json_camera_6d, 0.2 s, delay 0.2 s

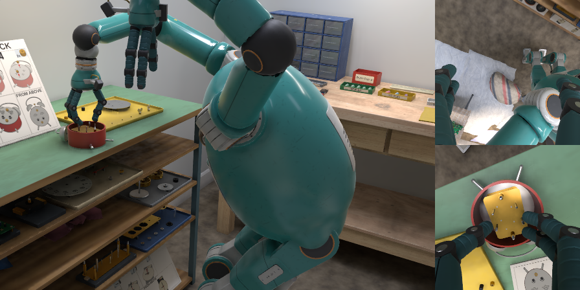R -384 -79 1496, -8 94 34, -71 18 -68, 38, tips 0 -28 145, 12 27 146, -12 27 147. L -143 -144 1005, -6 93 36, 11 -35 93, 126, tips 0 75 145, 12 -74 147, -12 -74 147. Base. Camera 559, 6 -93 -36
{"right": {"position": [-0.384, -0.079, 1.496], "rotation": [0.696, 0.292, -0.655, -0.713, 0.182, -0.677], "gripper": 0.038, "thumb": [0.000, -0.028, 0.145], "index": [0.012, 0.027, 0.146], "middle": [-0.012, 0.027, 0.147]}, "left": {"position": [-0.143, -0.144, 1.005], "rotation": [-0.993, -0.092, 0.078, 0.105, -0.348, 0.932], "gripper": 0.126, "thumb": [0.000, 0.075, 0.145], "index": [0.012, -0.074, 0.147], "middle": [-0.012, -0.074, 0.147]}, "base": [0.000, 0.000, 0.000]}

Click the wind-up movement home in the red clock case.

{"right": {"position": [-0.385, -0.081, 1.496], "rotation": [0.604, 0.320, -0.730, -0.794, 0.167, -0.584], "gripper": 0.031, "thumb": [0.000, -0.023, 0.145], "index": [0.012, 0.023, 0.146], "middle": [-0.012, 0.023, 0.146]}, "left": {"position": [-0.144, -0.144, 1.005], "rotation": [-0.993, -0.092, 0.078, 0.106, -0.348, 0.931], "gripper": 0.126, "thumb": [0.000, 0.075, 0.145], "index": [0.012, -0.074, 0.147], "middle": [-0.012, -0.074, 0.147]}, "base": [0.000, 0.000, 0.000]}
